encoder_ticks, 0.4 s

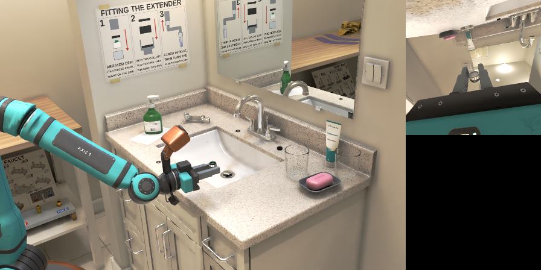R joints -5 -6 131 -46 -46 36, 699 169 102, 81 59 1, -59 81 -1, 23. Base. Camera 927 -971 733, -20 89 -41, 98 19 -6
1994,1977,3537,1522,1525,2458,23,0,0,2048

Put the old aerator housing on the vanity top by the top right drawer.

2102,2024,3527,1299,1389,2401,0,0,0,2048
